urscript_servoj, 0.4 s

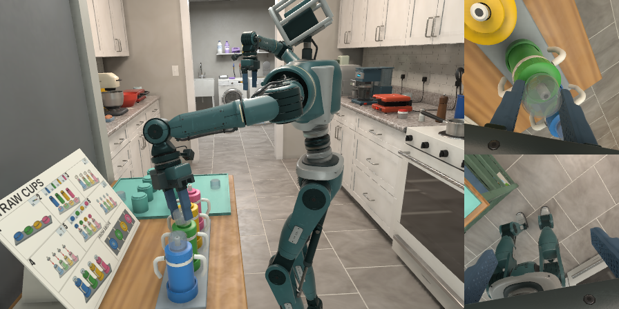R joints 127 46 -91 121 -55 98 -103, 316 -156 371, 0 0 -100, 0 -100 0, 110. L joints 78 106 -89 83 -96 92 -132, 191 690 153, -27 10 -96, -91 31 28, 40. Torso joints 472. Base. Camera -205 1281 522, 38 -87 -30, -92 -39 -3
servoj([2.2149, 0.8110, -1.5944, 2.1084, -0.9562, 1.7162, -1.8024]) # right
rq_move(0) # right
servoj([1.3548, 1.8527, -1.5462, 1.4415, -1.6841, 1.6072, -2.3088]) # left
rq_move(162) # left
set_torso([0.472])
set_base([0.000, 0.000, 0.0000])

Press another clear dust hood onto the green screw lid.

servoj([2.2174, 0.8100, -1.5926, 2.1045, -0.9530, 1.7196, -1.8034]) # right
servoj([1.4342, 1.9497, -1.6003, 1.4513, -1.5588, 1.4715, -2.4038]) # left
rq_move(198) # left
set_torso([0.471])
